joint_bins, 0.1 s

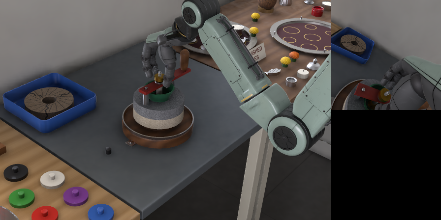R joints 71 15 116 -9 -94 11, 247 -526 167, 0 -1 -100, 7 -100 1, 45, tips 19 24 148, 32 87 150, 9 89 149, -13 49 75. Torso joints 721. Base. Camera 871 519 854, -44 -71 -55, -86 50 4

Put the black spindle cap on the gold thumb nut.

128 128 128 128 128 128 103 128 128 128 128 128 128 128 128 128 128 128 128 128 128 128 128
